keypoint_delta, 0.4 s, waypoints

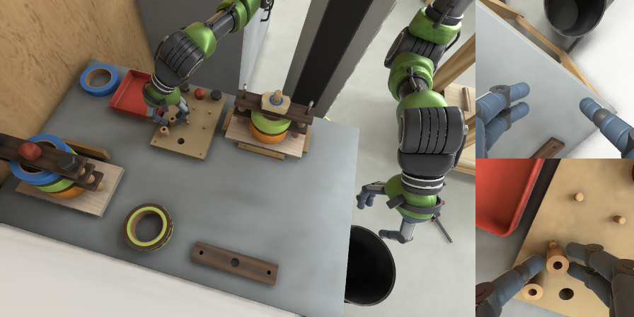R -152 657 425, 4 100 1, 96 -4 28, 23, tips 0 -20 146, 12 20 147, -12 19 146. L 333 561 128, -5 99 -11, 32 -8 -94, 52, tips 0 35 145, 12 -34 146, -12 -34 147. Base. Camera 1521, 5 91 42, 100 -6 0

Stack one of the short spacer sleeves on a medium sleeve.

R501501501520498504476501492t500506500i500493500m500493500 L500500500501500496499500505t500499500 B500501500
